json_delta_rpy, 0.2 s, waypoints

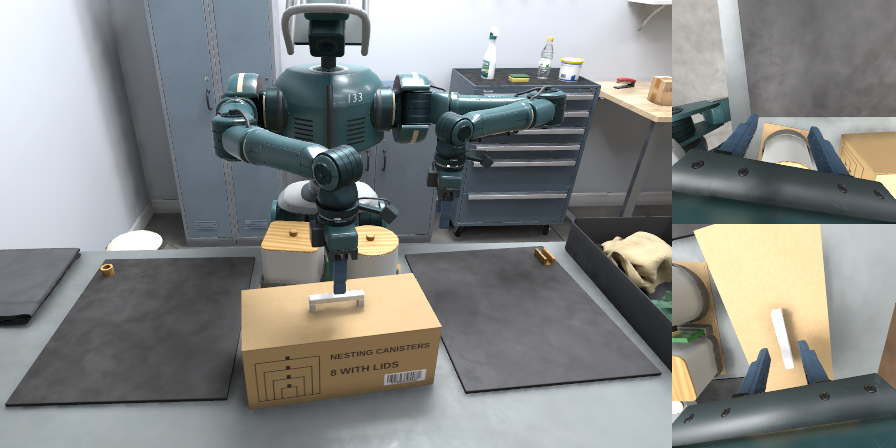R 587 -1 207, 1 0 -100, 99 13 1, 40. L 300 259 173, 0 0 -100, 99 -15 0, 69. Base. Camera 1255 -32 696, -87 4 -49, 4 100 0

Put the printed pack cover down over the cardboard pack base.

{"right": {"position": {"x": 0.1, "y": -0.2, "z": -24.9}}, "left": {"position": {"x": 0.2, "y": -0.4, "z": -0.3}}, "base": {"forward": 0.0, "left": 0.1, "turn_left": 0.0}}
